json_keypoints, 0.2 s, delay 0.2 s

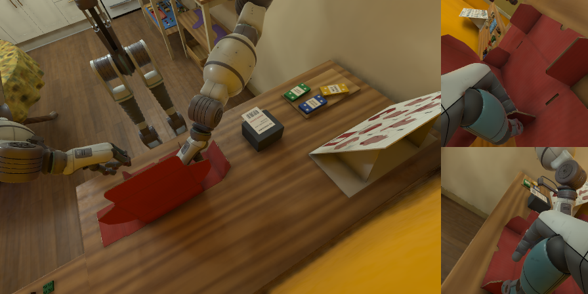R 485 -177 106, 1 9 -100, 8 99 9, 22, tips 21 28 153, 23 86 155, 8 55 93. L 637 38 38, 38 1 -93, -4 100 -1, 0, tips 22 -50 153, 25 -67 155, 9 -56 79. Base. Camera 952 35 688, -49 18 -85, 50 86 -11
{"right": {"points": [483.8, -188.3, 225.9, 483.3, -197.9, 104.5, 486.4, -156.6, 108.3], "thumb": [21.4, 28.4, 153.3], "index": [22.9, 86.2, 155.0], "middle": [8.4, 54.5, 93.1]}, "left": {"points": [591.7, 36.3, 149.1, 636.7, 47.5, 38.0, 637.6, 27.5, 38.1], "thumb": [21.8, -49.9, 152.9], "index": [25.4, -67.0, 154.7], "middle": [8.7, -56.2, 78.8]}, "base": [0.0, 0.0, 0.000]}

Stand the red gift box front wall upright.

{"right": {"points": [484.5, -188.3, 219.3, 483.9, -196.4, 98.0, 486.9, -158.2, 101.6], "thumb": [21.4, 30.5, 153.3], "index": [23.1, 85.4, 154.8], "middle": [8.4, 54.5, 92.8]}, "left": {"points": [591.6, 36.6, 142.9, 636.0, 48.4, 31.6, 636.9, 28.4, 31.6], "thumb": [30.8, -68.2, 146.5], "index": [27.5, -50.3, 148.1], "middle": [8.7, -56.3, 78.8]}}
